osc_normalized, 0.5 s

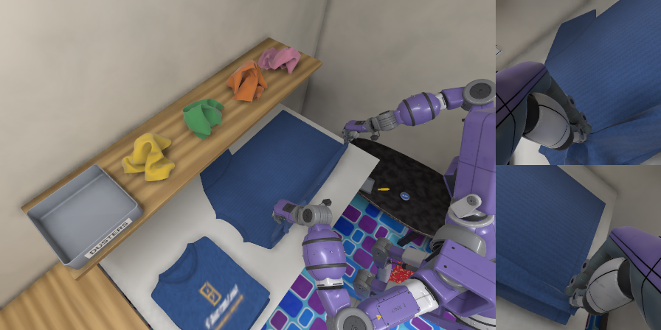R 565 -258 847, 0 0 -100, 100 0 0, 0, tips 14 45 124, 22 51 126, 5 52 126, -13 47 122. L 557 275 890, 0 0 -100, -100 0 0, 0, tips 12 -45 124, 21 -48 125, 5 -53 126, -12 -47 122. Base. Camera 409 660 1826, 36 -42 -83, -76 -65 0

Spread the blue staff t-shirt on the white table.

[0.152, -0.002, 0.014, 0.000, 0.000, 0.000, 1.00, 0.000, 0.000, 0.000, 0.000, 0.000, 0.000, 0.000, 0.000, 0.000, 0.000, 0.000, 0.000, 0.334, -0.007, 0.001, 0.000, 0.000, 0.000, 1.00, 0.000, 0.000, 0.000, 0.000, 0.000, 0.000, 0.000, 0.000, 0.000, 0.000, 0.000, 0.000, 0.000, 0.000, 0.000]
